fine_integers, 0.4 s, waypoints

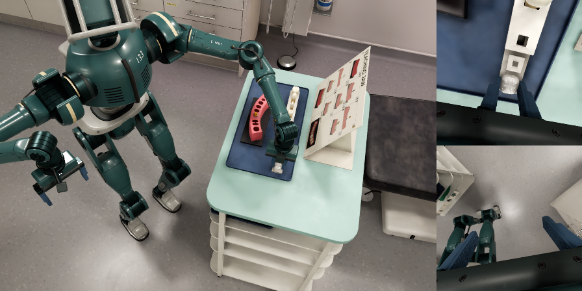R 297 -358 1113, 0 0 -100, 0 -100 0, 110. L 578 301 851, -1 0 -100, 86 51 -1, 29. Base. Camera 1002 -447 2122, -41 41 -81, 69 72 1
29687,-35846,111250,31412,3,-5,11000,57753,30149,85117,-15578,-27224,94,2873,0,0,0

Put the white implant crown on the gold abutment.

29676,-35841,111253,31407,3,-10,11000,57033,30842,92117,-15667,-27176,6,0,-8,-10,-6
